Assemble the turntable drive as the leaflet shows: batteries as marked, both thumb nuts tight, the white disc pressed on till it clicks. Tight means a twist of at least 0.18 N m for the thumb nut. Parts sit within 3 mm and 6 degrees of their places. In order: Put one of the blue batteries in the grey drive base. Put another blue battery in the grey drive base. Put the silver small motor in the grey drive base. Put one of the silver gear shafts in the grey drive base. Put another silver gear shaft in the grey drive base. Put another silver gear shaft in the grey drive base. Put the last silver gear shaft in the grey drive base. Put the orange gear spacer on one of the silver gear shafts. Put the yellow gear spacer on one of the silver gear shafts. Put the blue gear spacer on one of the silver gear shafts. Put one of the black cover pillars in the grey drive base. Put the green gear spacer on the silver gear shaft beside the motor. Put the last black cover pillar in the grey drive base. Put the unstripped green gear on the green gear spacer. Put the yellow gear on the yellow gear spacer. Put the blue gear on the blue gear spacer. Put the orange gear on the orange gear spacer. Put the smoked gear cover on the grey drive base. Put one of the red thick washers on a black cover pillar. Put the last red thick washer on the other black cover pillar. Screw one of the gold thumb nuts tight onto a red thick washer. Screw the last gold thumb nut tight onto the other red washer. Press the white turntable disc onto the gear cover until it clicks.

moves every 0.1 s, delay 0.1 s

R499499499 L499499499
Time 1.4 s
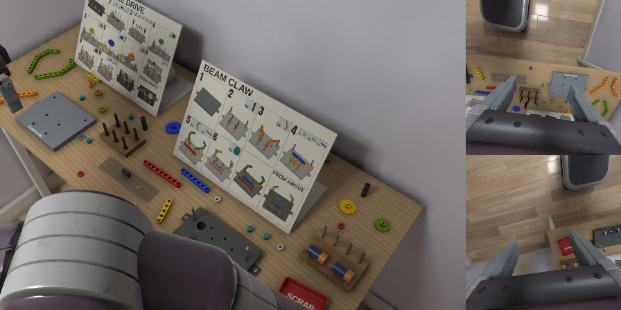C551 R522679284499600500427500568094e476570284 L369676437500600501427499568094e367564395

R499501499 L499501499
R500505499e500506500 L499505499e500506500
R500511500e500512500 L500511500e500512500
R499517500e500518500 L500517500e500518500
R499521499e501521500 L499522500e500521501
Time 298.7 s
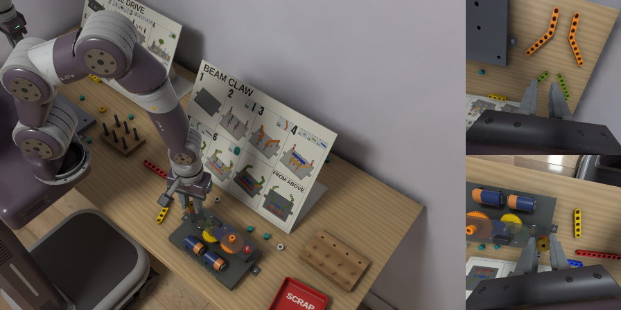C551 R476734400499600500410499543024e449612402 L331723538500600500422500563023e331606504

R500499500500557499500
R500499500500556500500
R500499500500557500500
R500499500500557499500
R500499500500558499500
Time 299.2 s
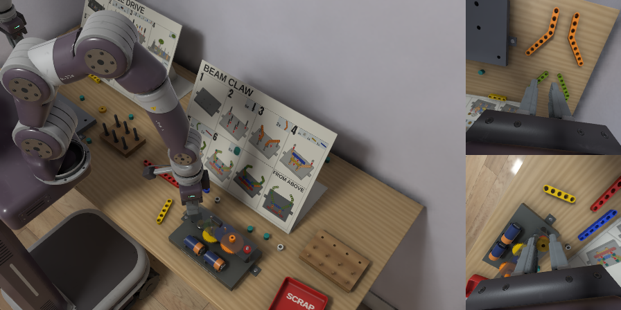C551 R476734400499600500490500600024e449612402 L331723538500600500422500563023e331606504

R500499500500557499500
R500499499501556500500
R500499499501556500500
R500499499500558499500
R500499499499557499500
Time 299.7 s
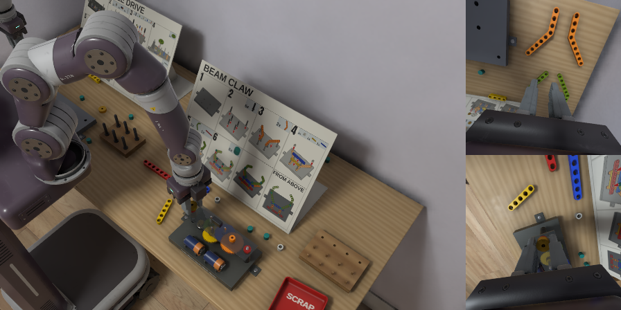C551 R476734400499600500581500558024e449612402 L331723538500600500422500563023e331606504

R500499499500557499500
R500499499500557499500
R500499499500558499500
R500499499500557500500
R500499499500557500500
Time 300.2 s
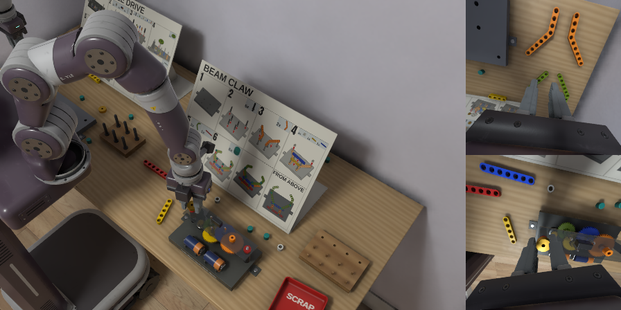C551 R476734400500600500591500459024e449612402 L331723538500600500422500563023e331606504

R500499499500554499500
R500499499500551499500
R500499499500534500500
R500499499500515500500
hold
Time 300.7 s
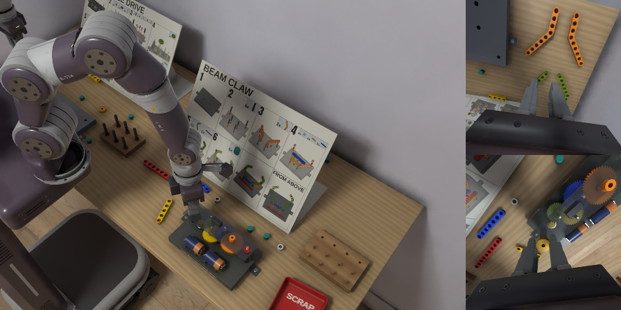C551 R476734400500600500525500403024e449612402 L331723538500600500422500563023e331606504

hold
R500499499500499500514
R500499499500499500508
hold
R499499500
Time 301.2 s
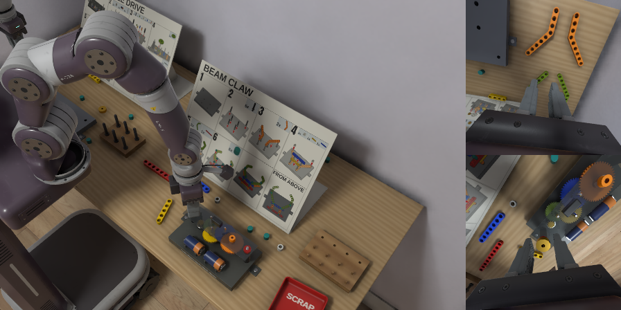C551 R476734400499600500522500402032e449612402 L331723538500600500422500563023e331606504

hold
R499500500500494500500
R499500500500487500500
R500500500500477500500
R500500500500468500500
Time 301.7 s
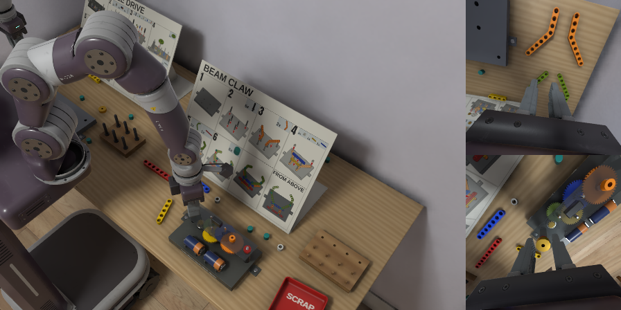C551 R476734400499600500531500405032e449612402 L331723538500600500422500563023e331606504

R500500499500457500500
R499499499500448500500
R499499500500444500500
R499499500500443500500
R499499500500443500500
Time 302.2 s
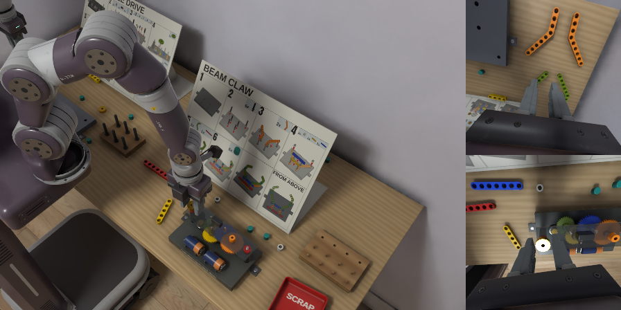C551 R476734400500600499590500456032e449612402 L331723538500600500422500563023e331606504

R500499499500443500500
R500500499500443500500
R500500500500443500500
R499500500500443501500
R499499500500443501500
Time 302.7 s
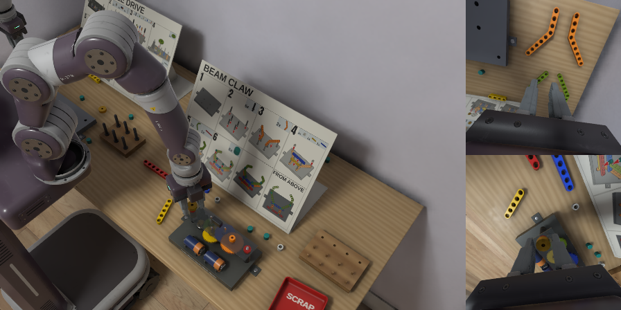C551 R476734400500600500583500555032e449612402 L331723538500600500422500563023e331606504

R500499500500444500500
R500499500500444500500
R499500499500443500500
R499500499500443500500
R499499500500444500500
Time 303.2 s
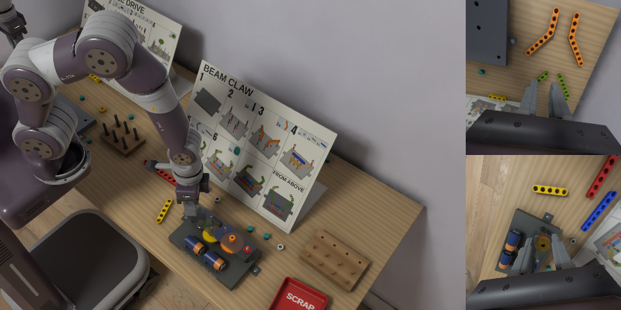C551 R476734400500600500494500600032e449612402 L331723538500600500422500563023e331606504

R500499500500443500500
R500499500500443500500
R500500499499443500500
R500499499499443500500
R499499500500443500500
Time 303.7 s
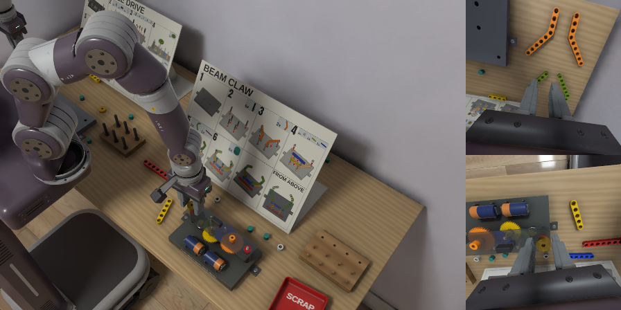C551 R476734400500600500411500546032e449612402 L331723538500600500422500563023e331606504

R499499500500443500500
R500500499500443500500
R500500499500443500500
R500499500500444500500
R499499500500448500500
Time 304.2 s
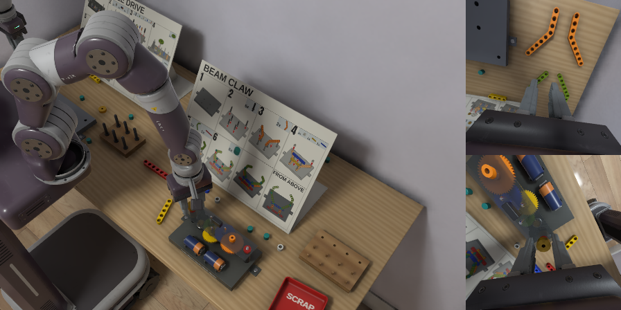C551 R476734399499600500416499446032e450612402 L331723538500600500422500563023e331606504

R499499500500456500500
R499500499500472500500
R500500500500489500500
hold
R500499500500500500468
